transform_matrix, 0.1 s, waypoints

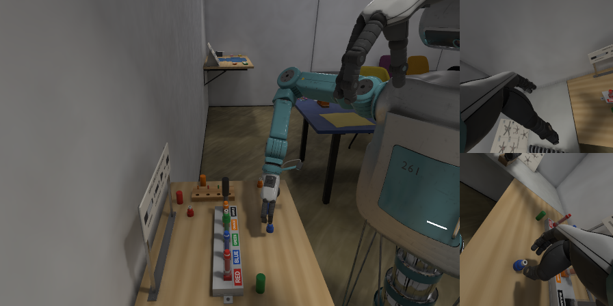R 314 -339 868, 0 0 -100, 80 61 0, 38, tips 15 20 125, 23 73 125, 6 73 125. L 472 27 1383, 0 0 -100, -100 0 0, 96, tips 15 12 123, 21 -106 124, 4 -106 125. Base. Camera 834 252 1465, -48 -77 -43, -85 53 -1
right matrix: -0.606 0.796 -0.003 0.314 0.796 0.606 0.002 -0.339 0.003 -0.001 -1.000 0.868; gripper: 0.038; thumb: 0.015 0.020 0.125; index: 0.023 0.073 0.125; middle: 0.006 0.073 0.125
left matrix: -0.001 -1.000 -0.001 0.472 -1.000 0.001 -0.001 0.027 0.001 0.001 -1.000 1.383; gripper: 0.096; thumb: 0.015 0.012 0.123; index: 0.021 -0.106 0.124; middle: 0.004 -0.106 0.125
base: 0.000 0.000 0.000

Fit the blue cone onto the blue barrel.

right matrix: -0.616 0.788 -0.004 0.312 0.788 0.616 0.001 -0.339 0.003 -0.002 -1.000 0.863; gripper: 0.039; index: 0.024 0.073 0.125
left matrix: 0.001 -1.000 0.000 0.472 -1.000 -0.001 -0.001 0.027 0.001 0.000 -1.000 1.383
